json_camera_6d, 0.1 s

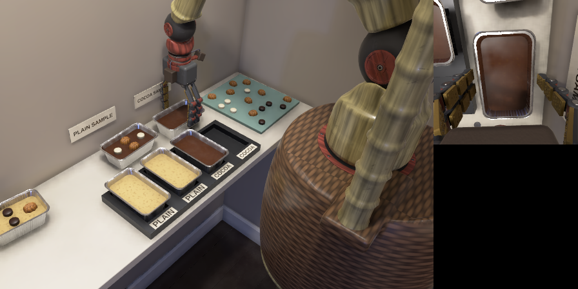R -114 -96 1261, -7 77 64, -76 -45 46, 104. Base. Camera 796, 7 -77 -64
{"arm": {"position": [-0.114, -0.096, 1.261], "rotation": [-0.642, 0.456, -0.616, -0.764, -0.451, 0.462], "gripper": 0.104}, "base": [0.000, 0.000, 0.000]}

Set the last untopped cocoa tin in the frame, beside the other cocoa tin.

{"arm": {"position": [-0.116, -0.084, 1.271], "rotation": [-0.642, 0.457, -0.616, -0.764, -0.453, 0.460], "gripper": 0.104}, "base": [0.000, 0.000, 0.000]}
